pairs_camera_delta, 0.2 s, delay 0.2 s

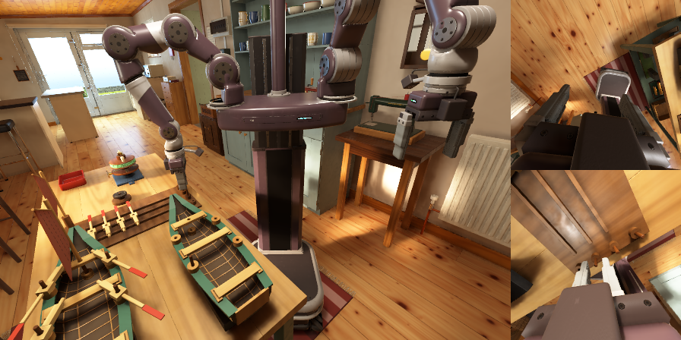R -283 57 900, 7 89 46, -21 -44 87, 25. L 361 -40 489, 6 89 46, -100 3 7, 94. Base. Camera 519, -6 -89 -46

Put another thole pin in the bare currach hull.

R: position x=+1 y=+20 z=+10 rotation rx=+0.0 ry=+0.0 rz=+0.1 | L: position x=+0 y=+0 z=+0 | base forward=+0 left=+0 turn_left=+0.0
